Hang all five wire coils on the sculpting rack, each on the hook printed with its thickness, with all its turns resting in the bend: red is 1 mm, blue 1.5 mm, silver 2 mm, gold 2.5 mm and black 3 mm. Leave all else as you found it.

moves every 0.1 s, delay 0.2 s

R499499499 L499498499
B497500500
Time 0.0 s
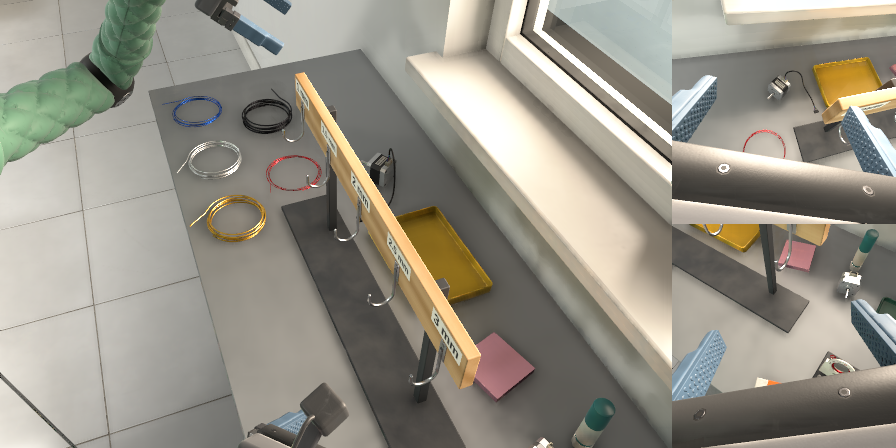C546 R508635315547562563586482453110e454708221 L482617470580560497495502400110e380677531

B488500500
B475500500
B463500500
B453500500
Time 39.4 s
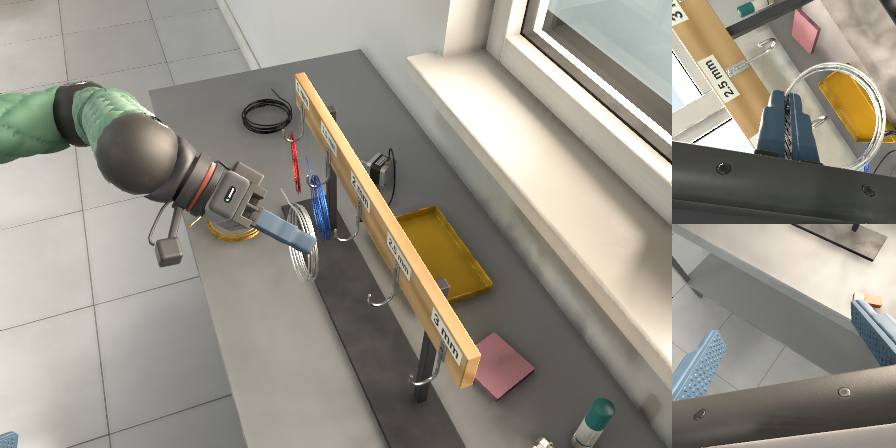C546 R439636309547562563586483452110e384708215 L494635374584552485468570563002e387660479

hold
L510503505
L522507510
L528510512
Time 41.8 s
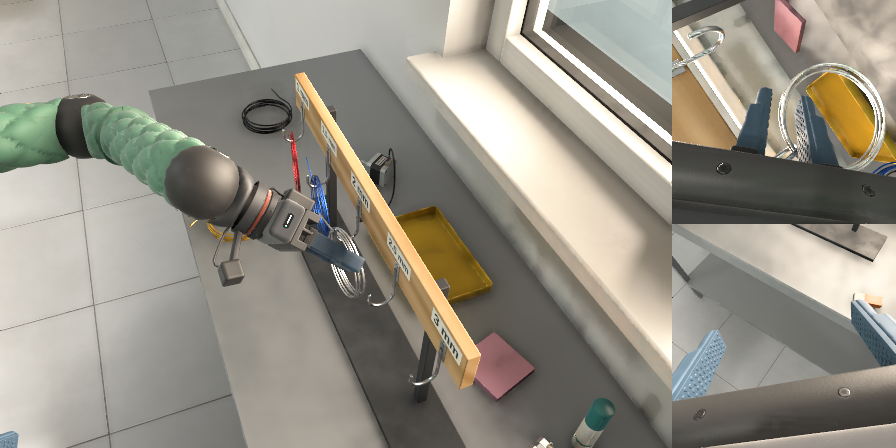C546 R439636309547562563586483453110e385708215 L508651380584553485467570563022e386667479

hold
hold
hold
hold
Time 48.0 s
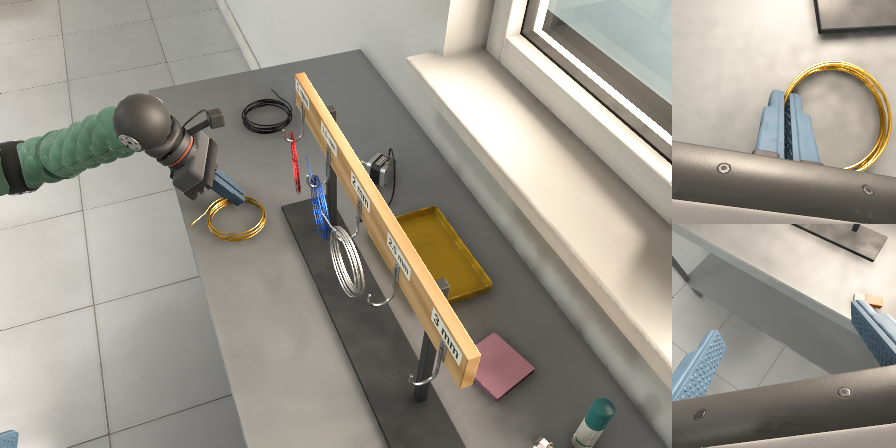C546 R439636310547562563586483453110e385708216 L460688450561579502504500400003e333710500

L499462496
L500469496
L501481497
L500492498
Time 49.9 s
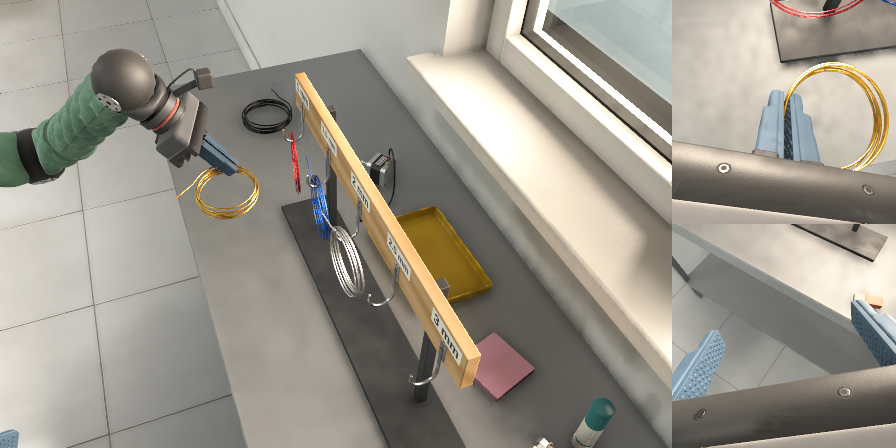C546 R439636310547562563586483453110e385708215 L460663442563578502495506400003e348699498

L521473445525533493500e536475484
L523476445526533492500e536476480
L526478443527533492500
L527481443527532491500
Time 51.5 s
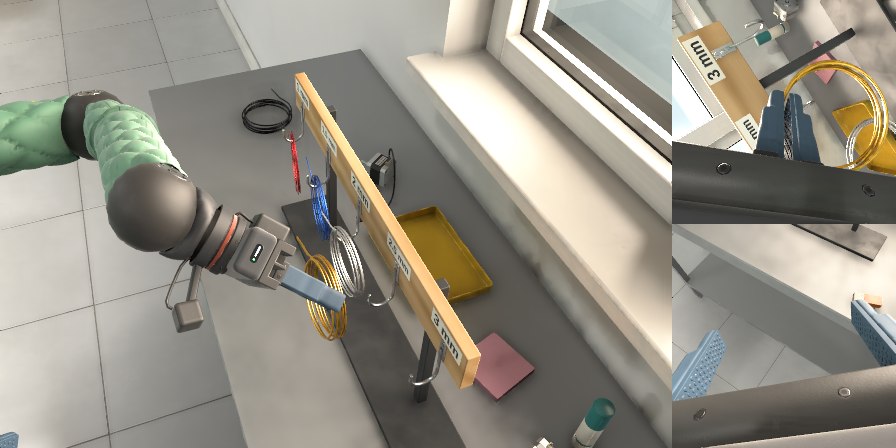C546 R439636309547562563586483453110e385708216 L503635350583553485467570563003e400653460

hold
hold
hold
hold
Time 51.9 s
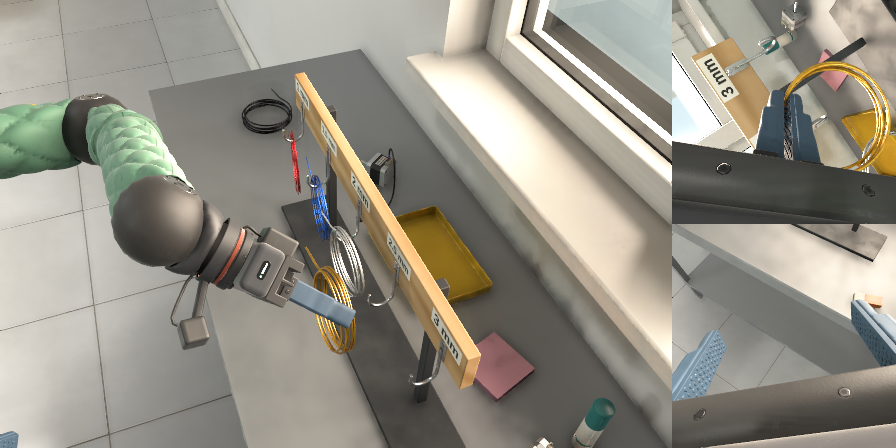C546 R439636309547562563586483453110e385707216 L504635348583553484467570563003e401653458

L499499501
L499499502
hold
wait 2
L509503505
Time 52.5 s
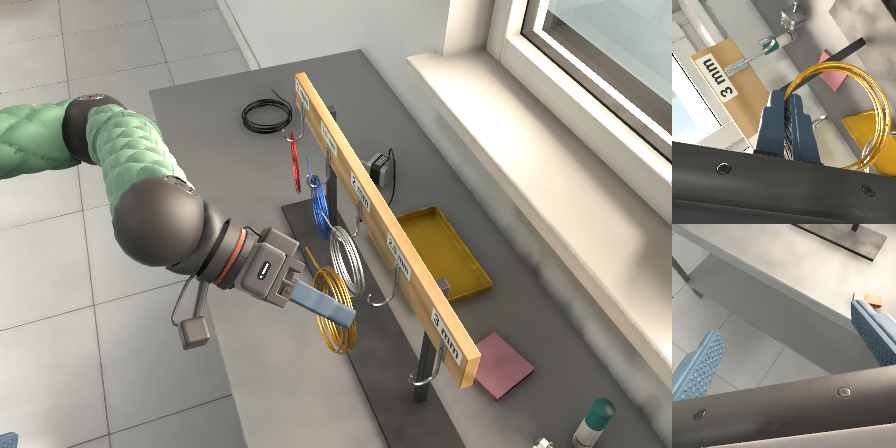C546 R439636309547562563586483453110e385708215 L504635348583553484467570563003e401653458

L520507510
L525510512
L525510512
L519511510
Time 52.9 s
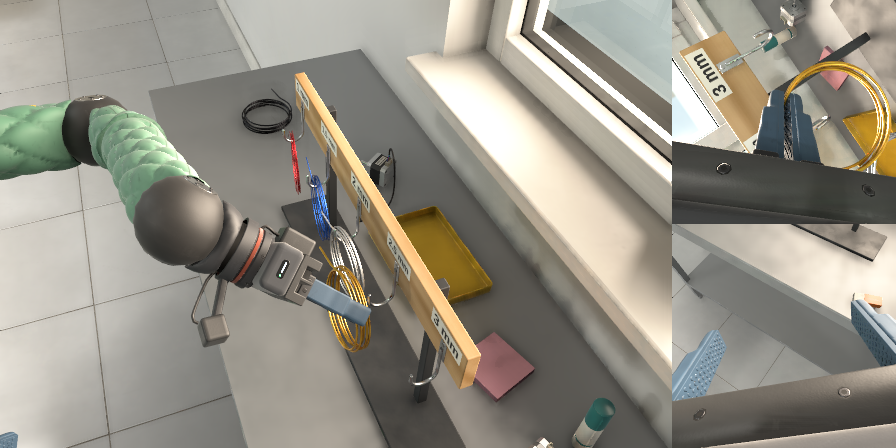C546 R439636309547562563586483453110e385708216 L510638351583553485467570563003e401654458

L512513507
L505515504
L501516502
L499516501e499516496
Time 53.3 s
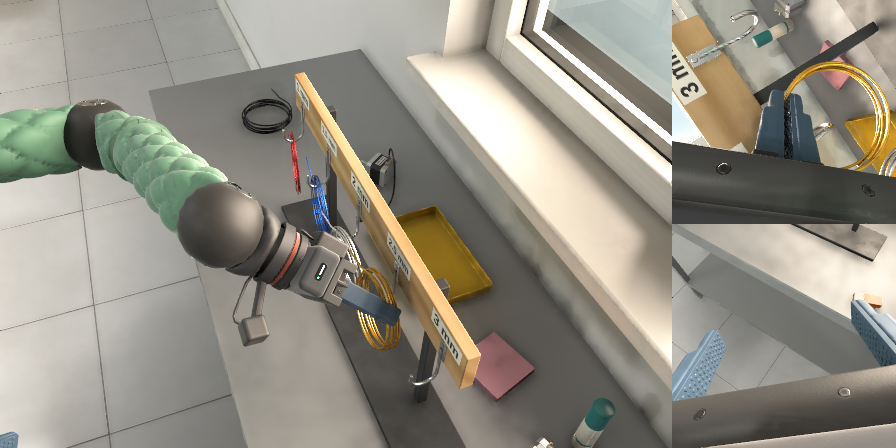C546 R439636309547562563586483453110e385708216 L518644354583553484467570563003e401656458

L498515500500499500519
L498509500
hold
hold
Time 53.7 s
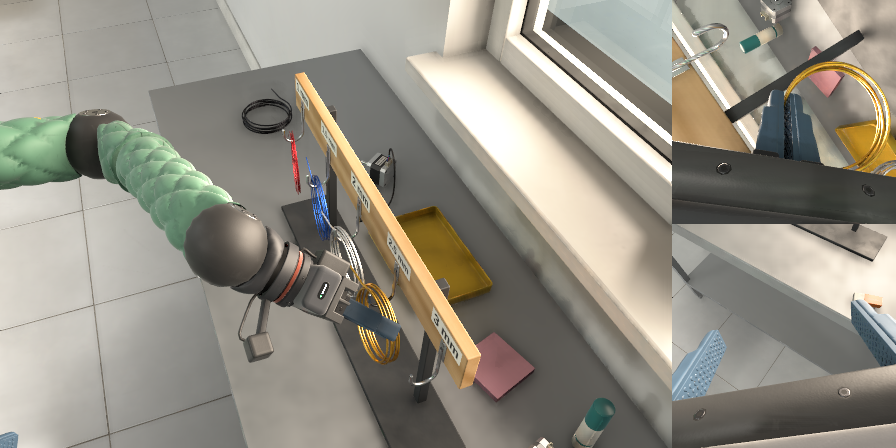C546 R439636309547562563586483453110e385708215 L518651354583553485467570563003e400660458

hold
hold
hold
hold
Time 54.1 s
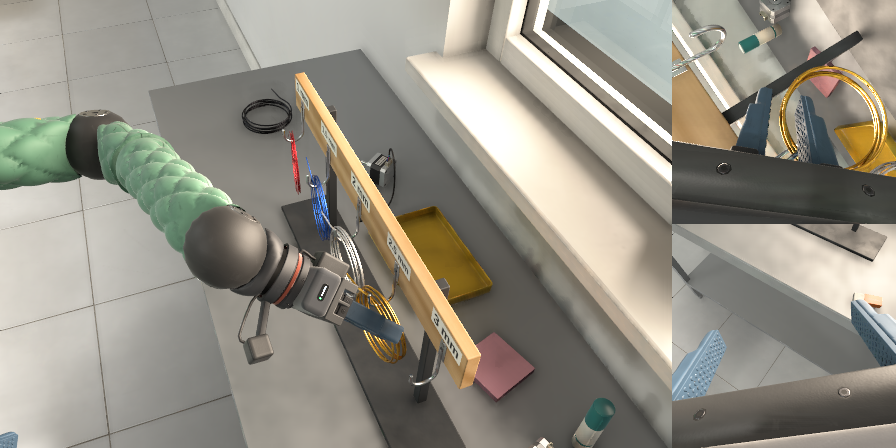C546 R439636309547562563586483453110e385708216 L518651354583553485467570563022e400661458

hold
hold
hold
hold
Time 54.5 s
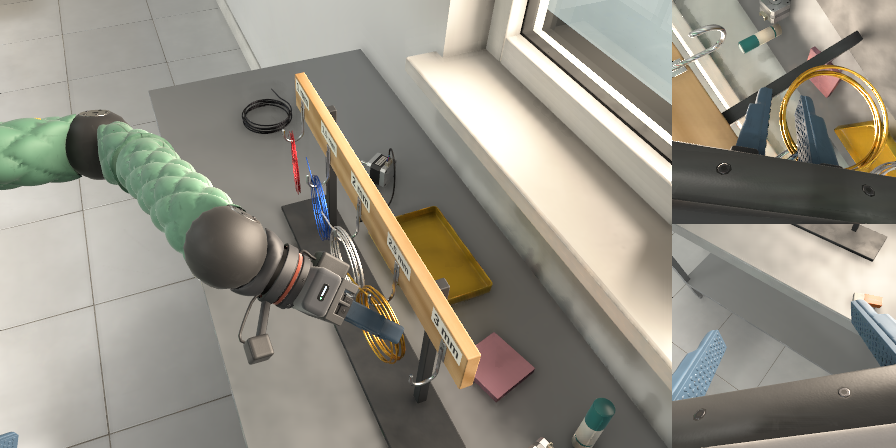C546 R439636309547562563586483453110e385708216 L518651354583553485467570563022e400661458

hold
L487496503
L473494508500500500538
L460492520498499500500
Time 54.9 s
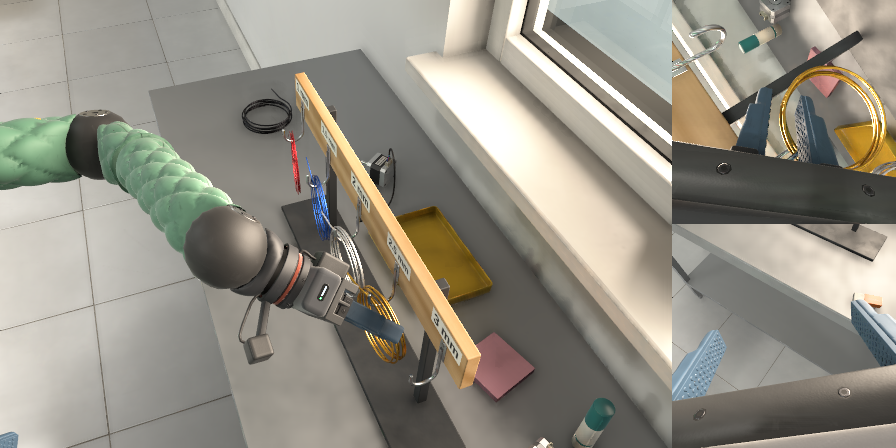C546 R439636309547562563586483453110e385708216 L517651354583553485467570563022e400661458

L454493530495496501500
L453495542490491504500
L457498547485487506500
L460499553481482507500
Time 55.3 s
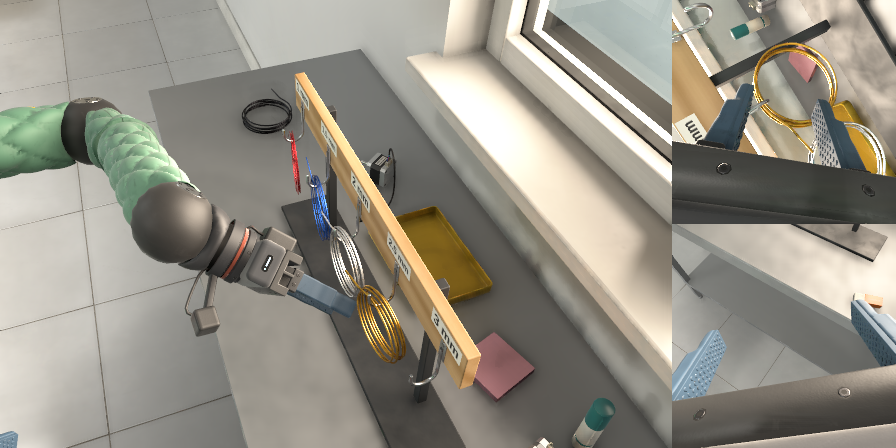C546 R438636309547562563586483453110e385708216 L500648363584553486464573558060e393662469

L463501556479480508500
L466501559478478508500e468522530
L469502559478478507500
L472503560479478506500
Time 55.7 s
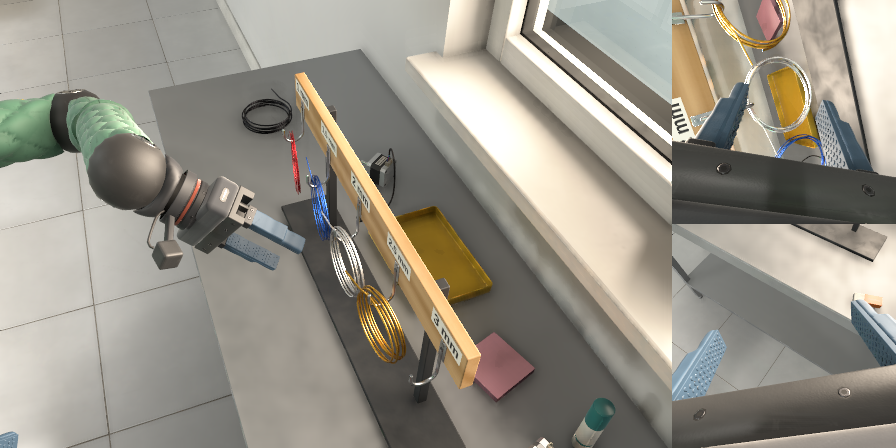C546 R439636309547562563586483453110e385708215 L484648385581558492445580525060e381668485

L474503560480478505500
L475503562480477505500
L477504562480477505500
L479504563480476504500
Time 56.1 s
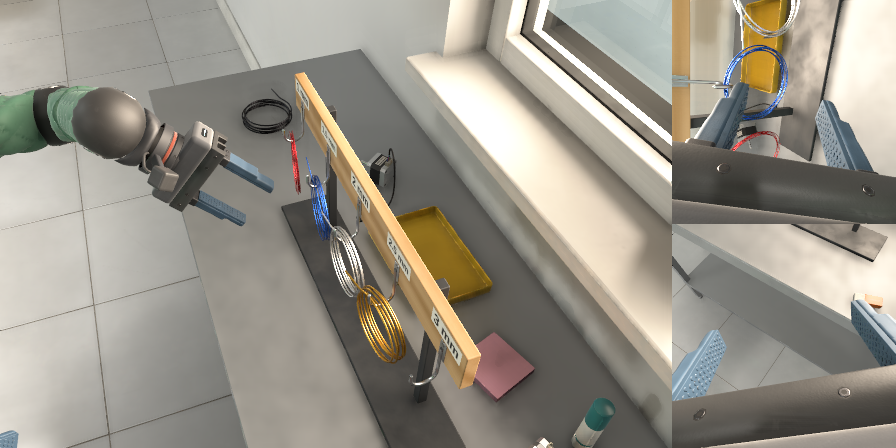C546 R439636310547562563586483453110e385708215 L473650410578563498438576481060e365675498

L480505563480475503500
L482505562481476503500
L483506564481475502500e463508518
L484506563482475502500
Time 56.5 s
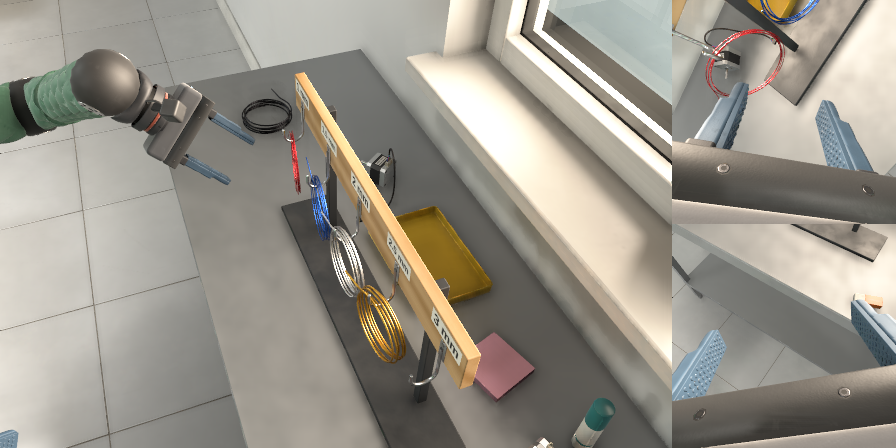C546 R439636310547562563586483453110e385708216 L464652437574567505448561440060e348677509

L486508563482475501500
L488508562483475500500
L489509563483475500500
L490509562483475500500
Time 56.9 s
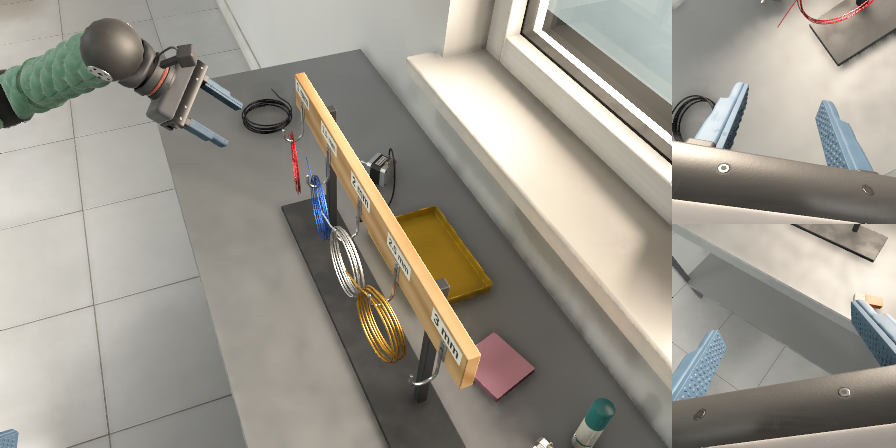C546 R439636310547562563586483453110e384708215 L458656464569571512474540412060e332679518

L492511564483474499500
L494513564484474499500
L496514561486476499500e486508502
L499517560489480498500
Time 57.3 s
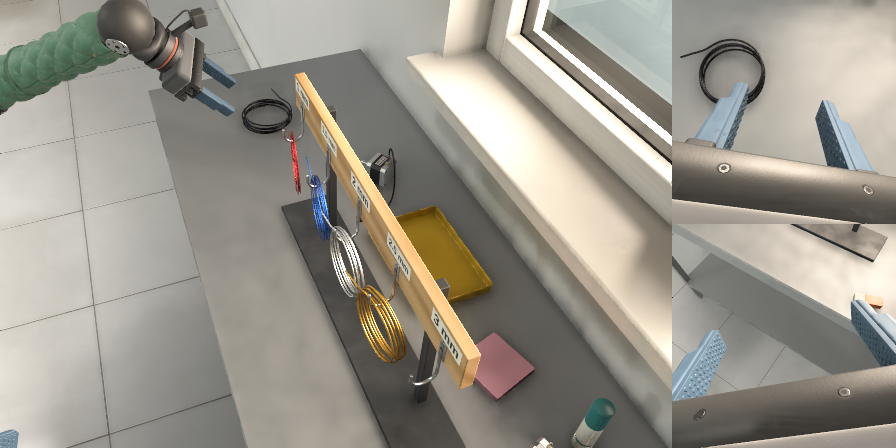C546 R439636310547562563586483453110e384708215 L454661491564575518509515402060e317678523

L501519553493486498500
L502515541497492499500
L502511528
L501505512500499500500
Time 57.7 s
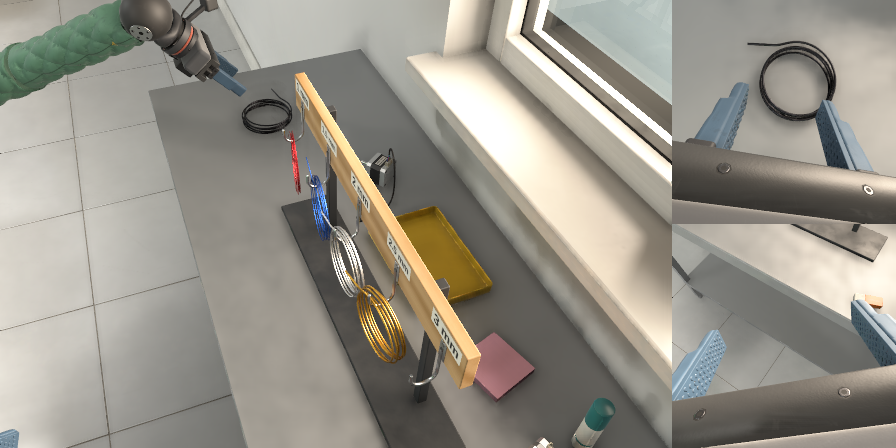C546 R439636310547562563586483453110e385708215 L455669515560577522535500406060e310679525

L500500503
hold
hold
hold
hold
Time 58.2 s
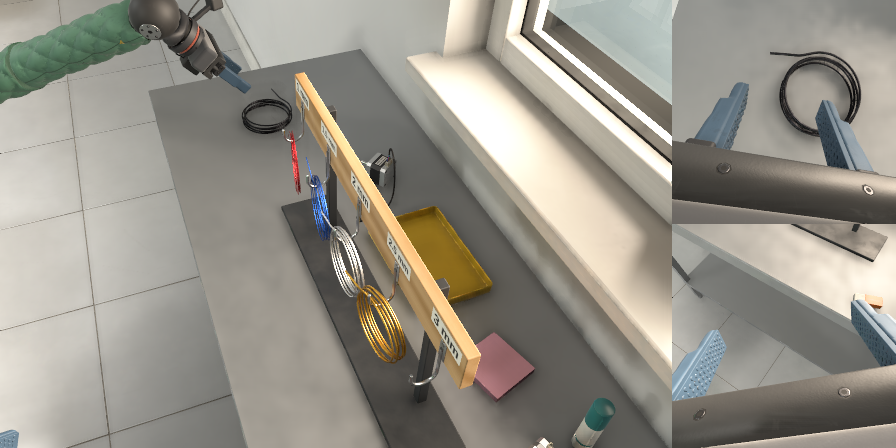C546 R439636310547562563586483453110e384708215 L455671520560577523536500407060e308679526

hold
L499497498
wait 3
L506505501500500500467
L513513503
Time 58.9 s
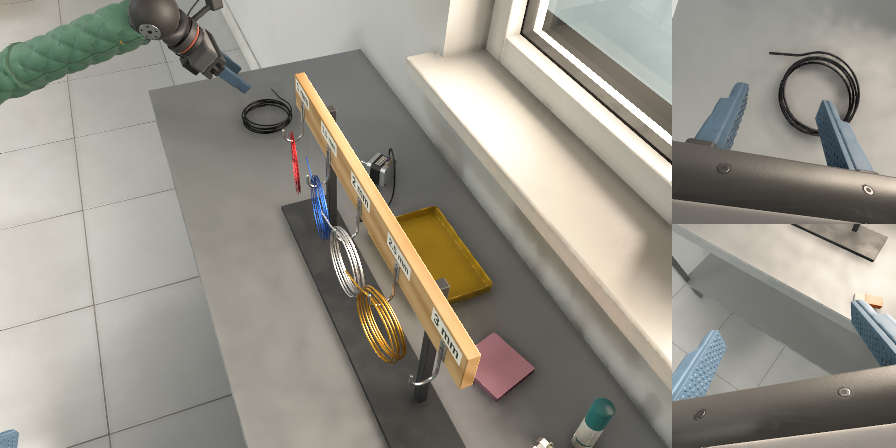C546 R439636310547562563586483453110e385708215 L455671520560577523536500407060e308679526

L519521506500501500500
L521525507
L514524505
L505521501
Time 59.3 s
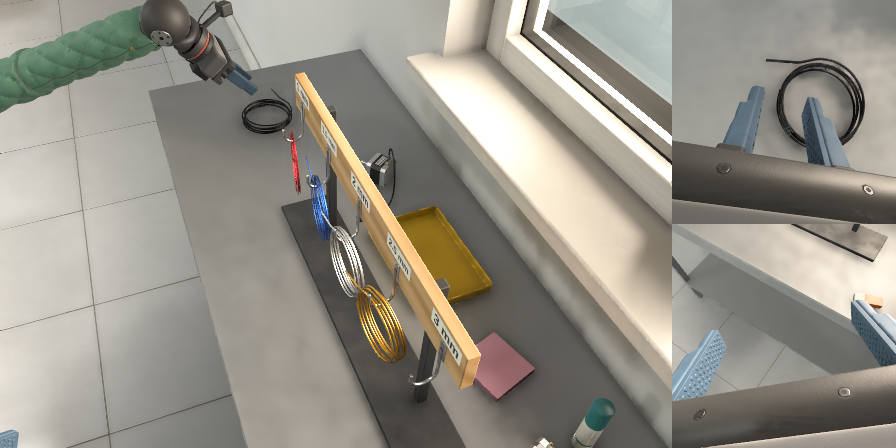C546 R439636310547562563586483453110e385708215 L460677522560577523536500407027e311682524

L500516499
L499510499
L499505499
hold
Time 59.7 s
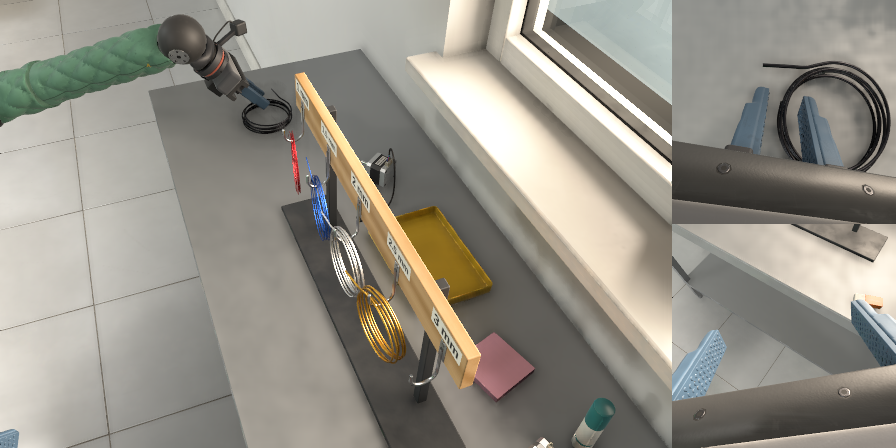C546 R439636310547562563586483453110e385708215 L464687523560577522535500406027e313686522

hold
L499500499500500500494
hold
hold
hold
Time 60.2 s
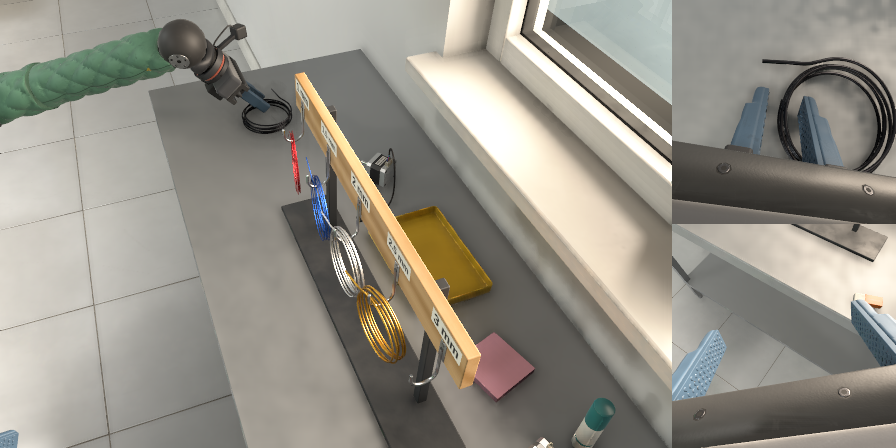C546 R439636310547562563586483453110e385708215 L464688523561576523535500406027e312686522

L499500499500500501494
hold
L499500499500500500494
hold
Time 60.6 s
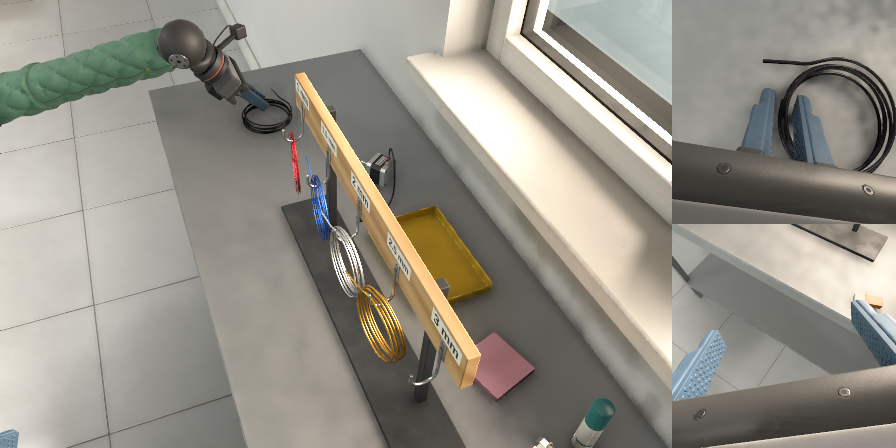C546 R439636310547562563586483453110e385708215 L464688523560576523535500406016e312686522

L499500500500500500497
hold
L499500500500500501497
hold
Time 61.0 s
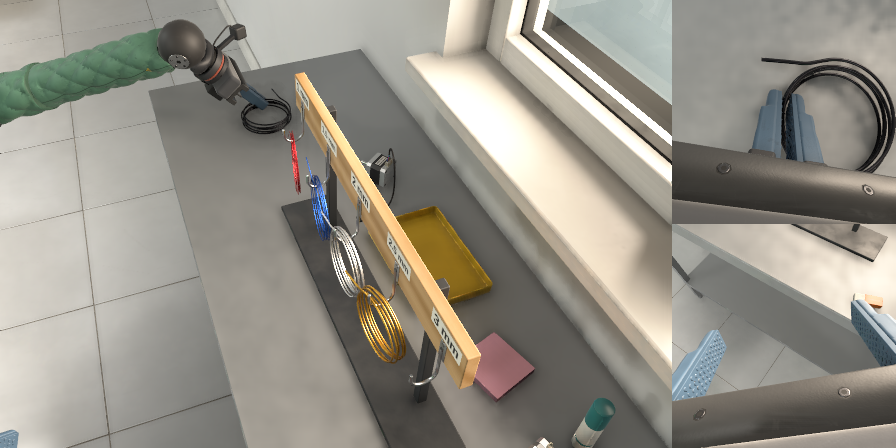C546 R439636310547562563586483453110e385708215 L464688523561576523535500406006e312686522

hold
hold
L499498500
L499490499500500500504
L499479499
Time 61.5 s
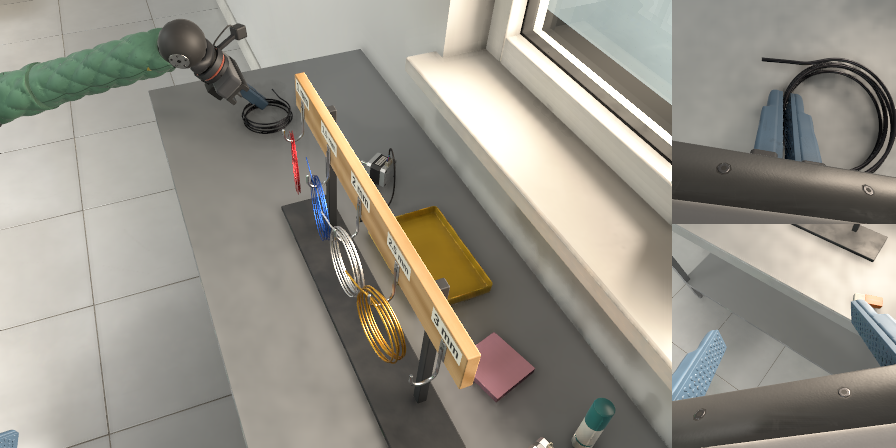C546 R439636310547562563586483453110e385708215 L464688523560577523535500406004e312686522

L499465498e515496497
L499460496
L500465495
L500475496
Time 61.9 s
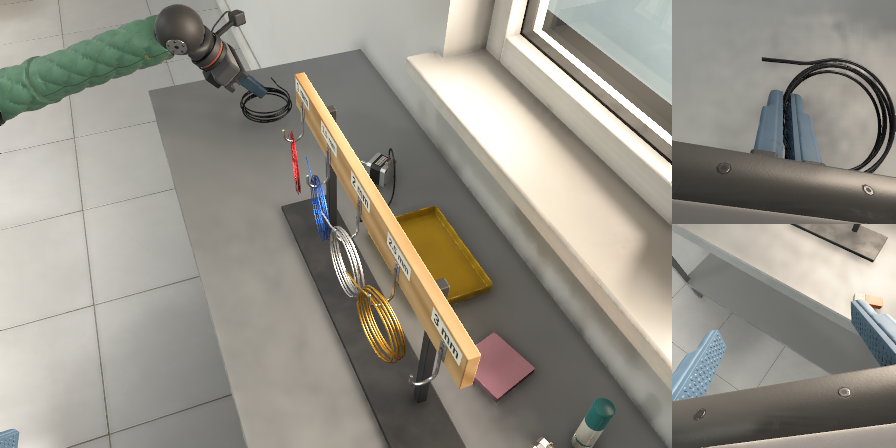C546 R439636310547562563586483453110e385708215 L464678523560577522535500406004e314684522

L500486498
hold
L499498499
hold
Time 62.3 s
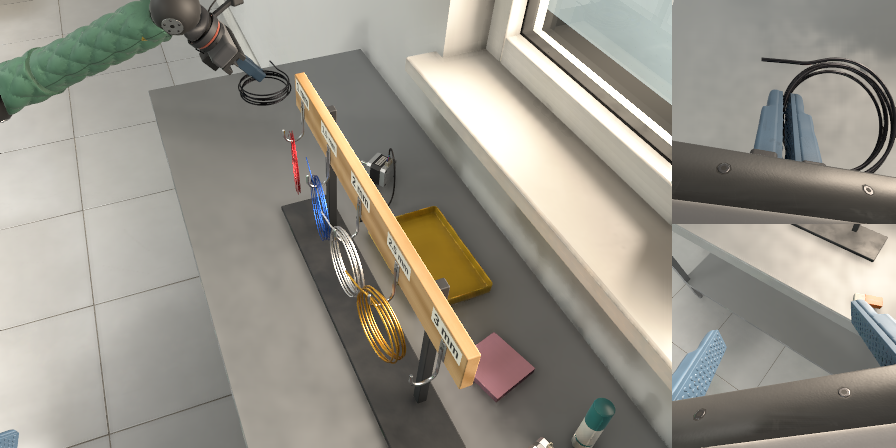C546 R439636310547562563586483453110e385708215 L465670522560577522535500406005e318682522

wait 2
L491490491
L483481482501501500500
L476472469503505500500
L475468457505509501500
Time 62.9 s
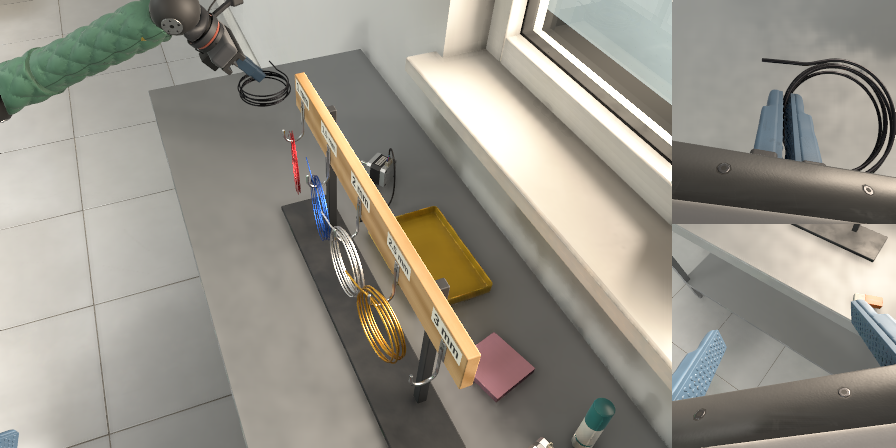C546 R439636310547562563586483453110e384708215 L463668519560577523535500406005e316680523

L479467448508514502500
L485469442511519502500
L491473437512522502500e521499494
L495476435513523502500e529502490
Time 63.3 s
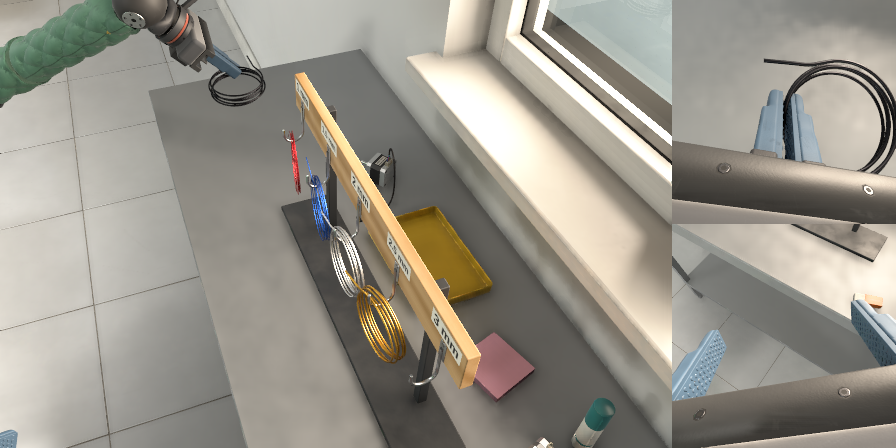C546 R438635310547562563586483453110e384708215 L454657504562575521524508403005e315676525

L501479435513522501500
L504481435514522500500
L508483433514522500500
L510485434514521500500
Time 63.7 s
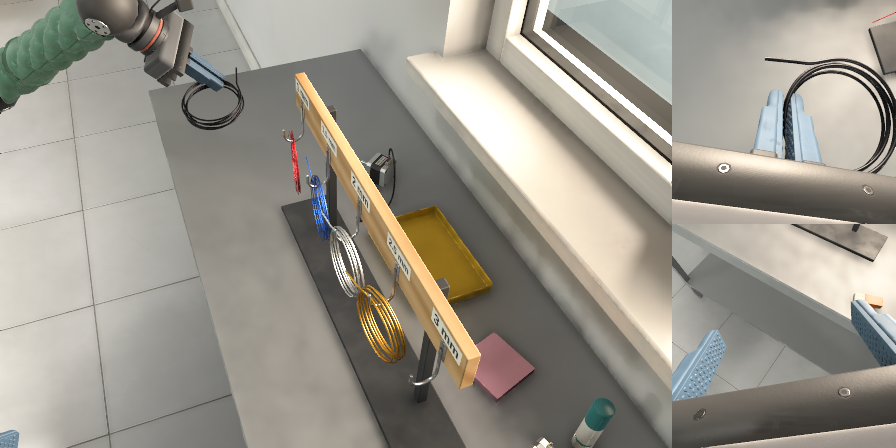C546 R439636310547562563586483453110e385708215 L452648479566574515493526404005e324675522

L512487433515522499500
L514488435515522499500
L516489435515521498500
L517490434515521498500e547500468
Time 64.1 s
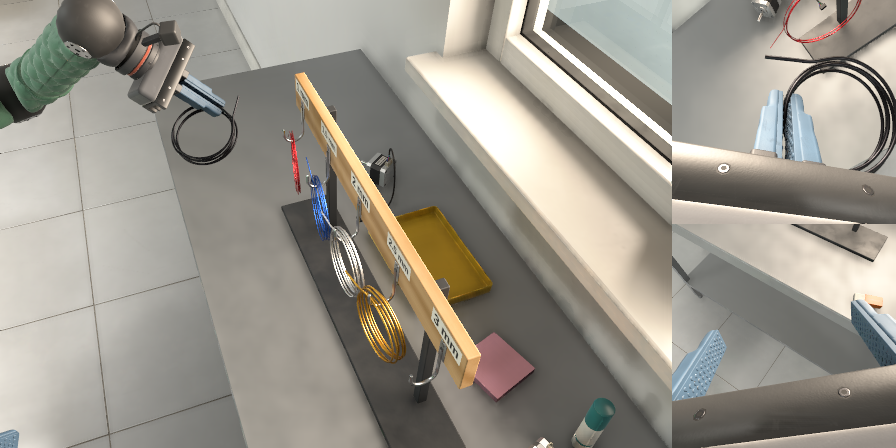C546 R439636310547562563586483453110e385708216 L457642451570571510465546419005e341674515

L519491435515521498500
L520492436515520497500
L521493435516520497500
L522494438516520497500
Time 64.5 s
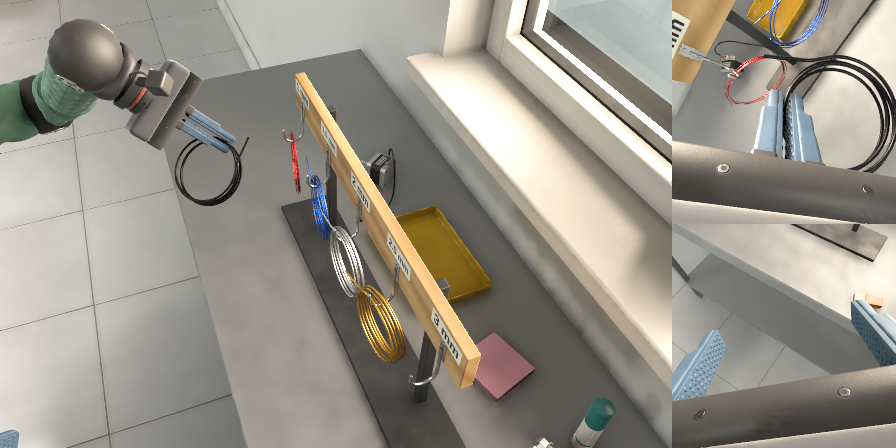C546 R439636310547562563586483453110e385708216 L464639424573568503444562445005e360672503

L523494438516520496500
L524495439516519495500
L525495438516519495500
L526496439516519495500e533490461
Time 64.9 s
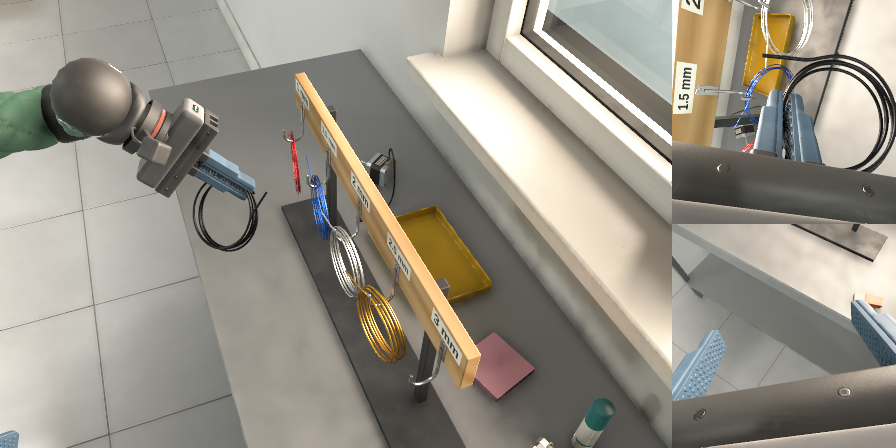C546 R439636310547562563586483453110e385708215 L474637397576565497436574479005e376667490

L527496439517519495500e531489461
L528497439517519494500e530488458
L529496441517519494500e527487459
L530498442517518493500
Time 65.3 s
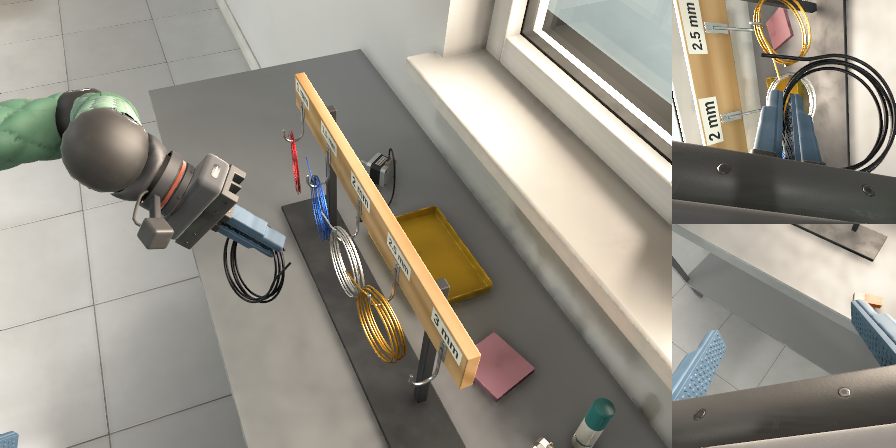C546 R439636309547562563586483452110e385708215 L486636371579561491441579516005e391661474

L531497443516517493500
L531498444514515494500
L532498446511512495500
L530498452507508496500
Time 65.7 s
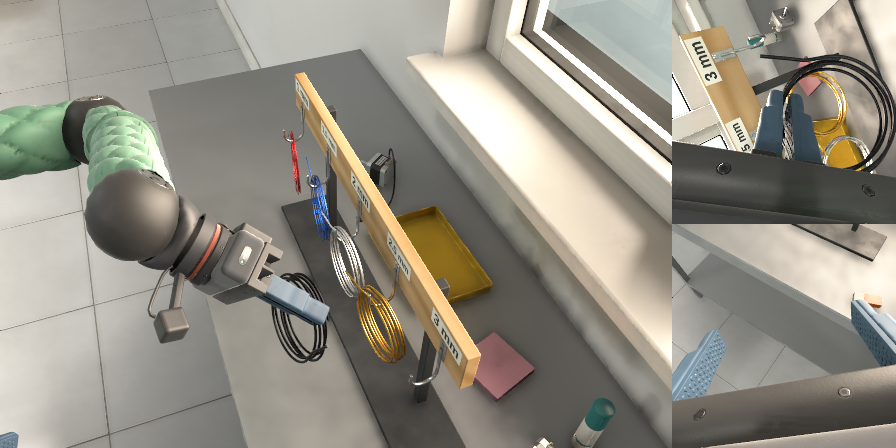C546 R439636309547562563586483452110e385708215 L499635346581557485456575549005e401653457

L524498462504504497500
L517498476501501499500
L508498489
L502498499
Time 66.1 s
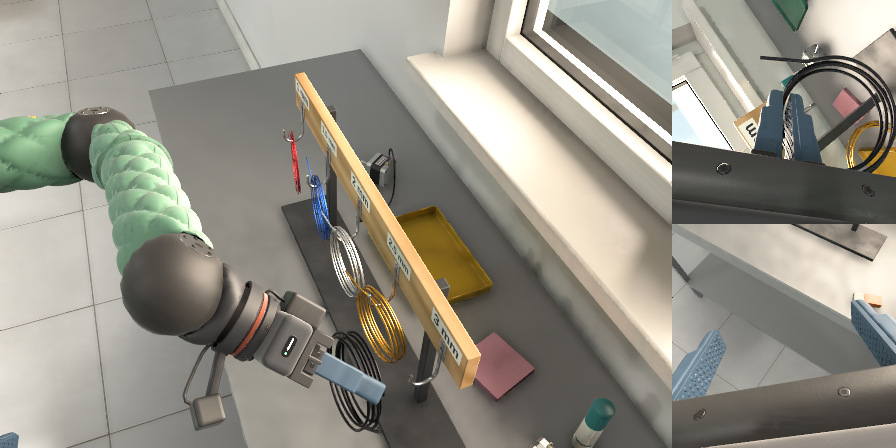C546 R439636309547562563586483452110e385707216 L512635325582555482467570564005e409647439

L499498502
hold
hold
hold
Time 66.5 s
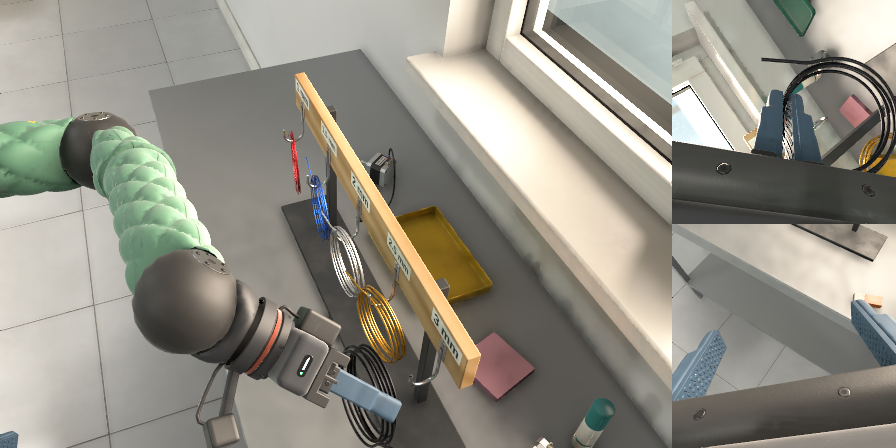C546 R439636309547562563586483453110e385707216 L514635322582555482467570563005e410646436

L499499502
L499499503
hold
hold
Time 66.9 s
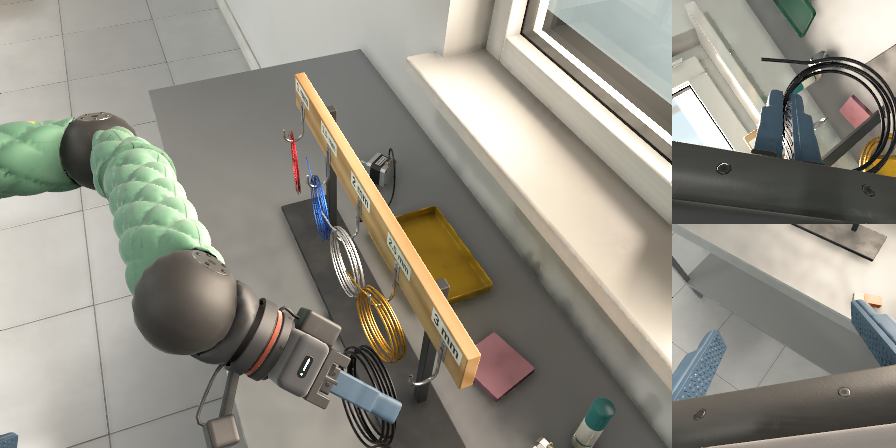C546 R439636309547562563586483452110e385707216 L514635322582555482467570563005e410646435

L498498501
hold
L504500503
L514504507e501509493
L523508511
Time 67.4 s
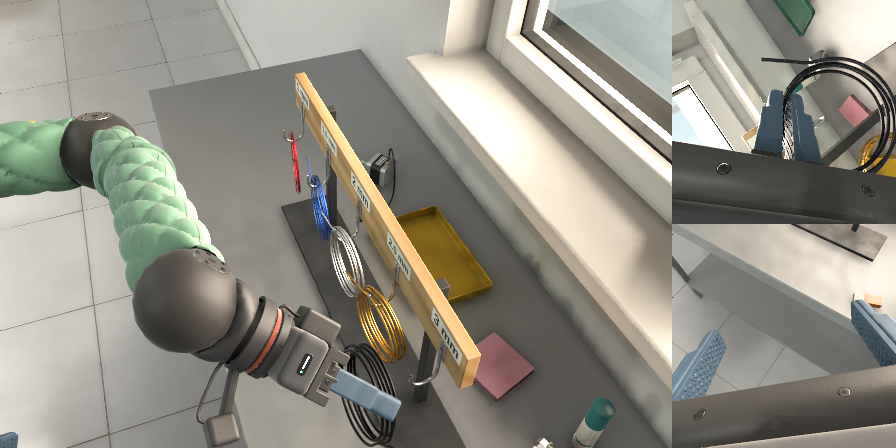C546 R439636309547562563586483453110e385707216 L514636322582555482467570563005e410646436

L527510512
L524511511
L517511509
L509513506
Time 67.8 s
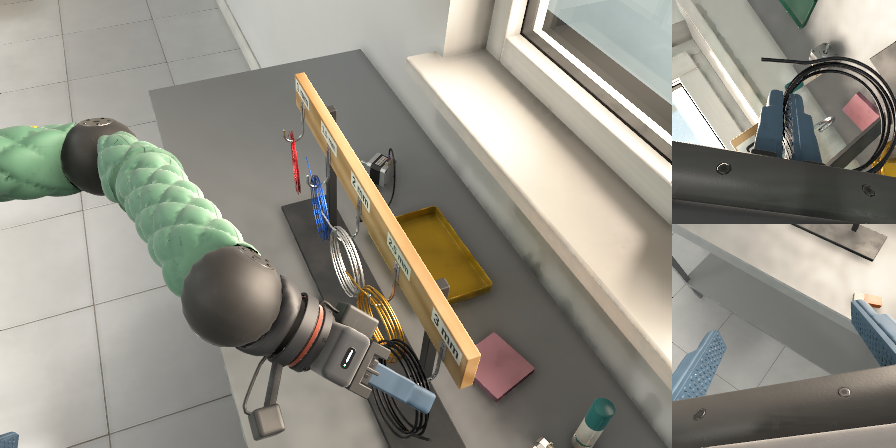C546 R439636309547562563586483453110e385707216 L524640326582555482467570563005e410648435

L503515503
L500517501
L498516501
L498512501500500500517
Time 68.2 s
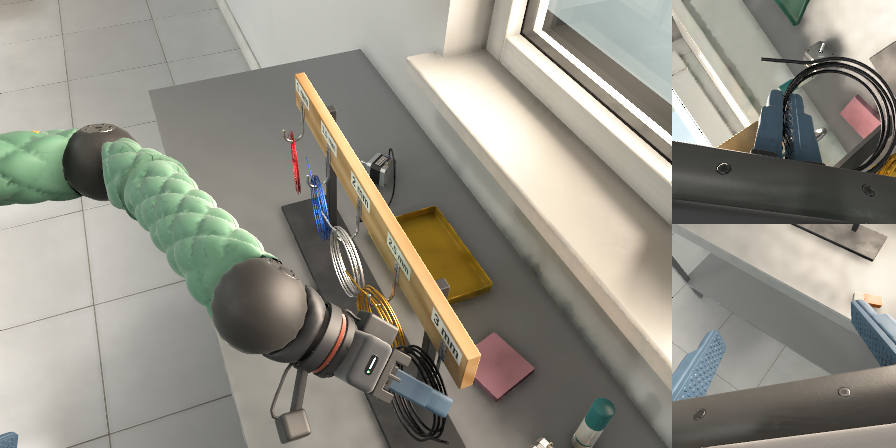C546 R439636309547562563586483453110e385707216 L528647328582555482467570563005e410652435

L498506501
hold
hold
hold
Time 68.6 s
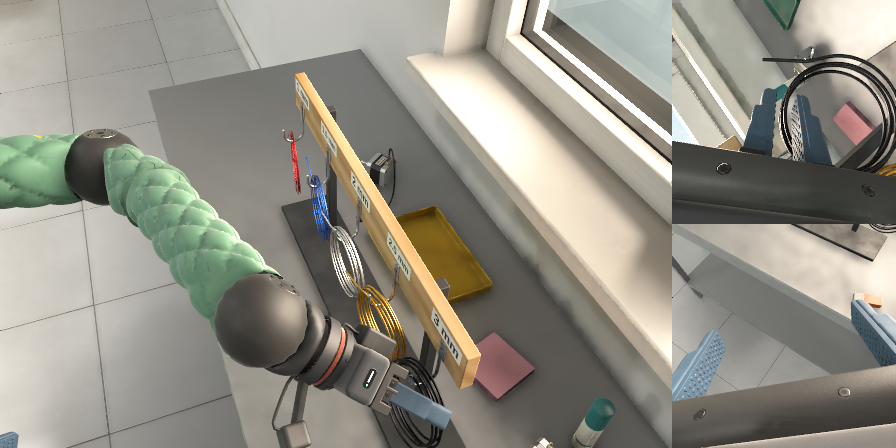C546 R439636309547562563586483453110e385707216 L528651328582555482467570563022e409654435

hold
hold
hold
hold
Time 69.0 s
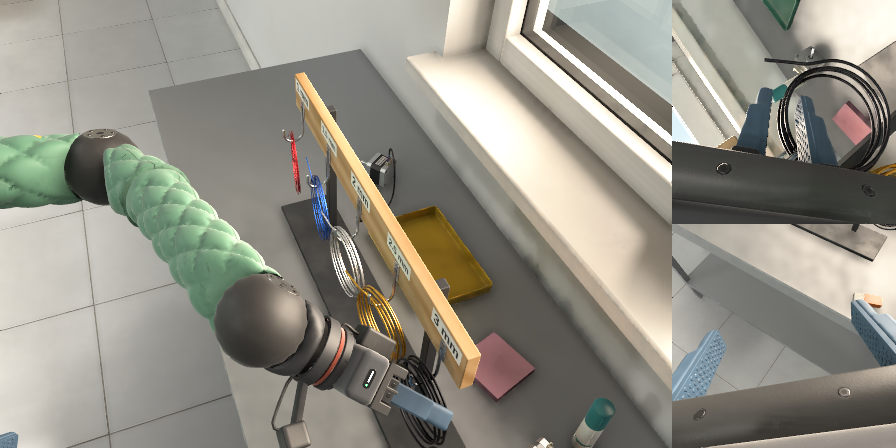C546 R439636309547562563586483453110e385707216 L528651328582555482467570563022e409654435

L486494500
L472490499500500499538
L455486499
L445484500500500500500e494506517
